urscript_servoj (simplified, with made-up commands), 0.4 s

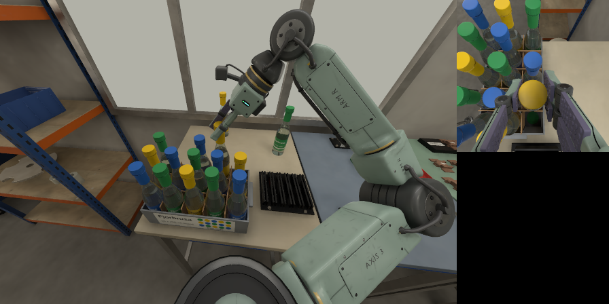R joints 61 95 -46 112 -49 95 -22, 582 74 272, 0 58 -82, 100 -1 0, 29. Torso joints 609. Base. Head 6 42. Camera 239 9 506, 74 8 -67, 11 -99 0
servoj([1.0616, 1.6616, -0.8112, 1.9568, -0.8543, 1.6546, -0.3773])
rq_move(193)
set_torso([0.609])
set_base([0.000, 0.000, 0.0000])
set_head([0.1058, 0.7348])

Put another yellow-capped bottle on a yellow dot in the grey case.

servoj([1.0928, 1.5795, -0.8721, 2.0494, -0.9159, 1.6190, -0.3892])
rq_move(255)
set_base([0.000, 0.000, -0.0001])
set_head([0.1044, 0.7337])
